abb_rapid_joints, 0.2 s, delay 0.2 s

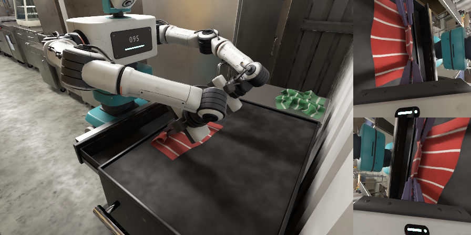R joints 95 19 -112 55 -39 106 -52, 431 -130 997, -68 22 -70, 72 0 -70, 4. L joints 91 -1 -107 35 -39 109 -48, 440 14 998, -69 -20 -70, -71 0 70, 5. Torso joints 401. Base. Camera 780 -538 1382, -52 67 -53, 79 61 0
T_ROB_R: MoveAbsJ [95.0,19.4,-112.1,54.5,-39.1,106.4,-51.5], vmax, fine, tool0;
T_ROB_R: g_MoveTo 4.2;
T_ROB_L: MoveAbsJ [90.6,-0.7,-107.2,34.8,-39.5,109.5,-47.5], vmax, fine, tool0;
T_ROB_L: g_MoveTo 4.5;
Set_torso [400.9];
Set_base [0.0,0.0,0.0];

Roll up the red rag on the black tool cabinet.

T_ROB_R: MoveAbsJ [94.5,18.0,-112.1,50.8,-41.8,105.3,-54.4], vmax, fine, tool0;
T_ROB_R: g_MoveTo 4.0;
T_ROB_L: MoveAbsJ [89.8,-4.4,-108.1,27.3,-42.2,109.5,-51.8], vmax, fine, tool0;
T_ROB_L: g_MoveTo 0.0;
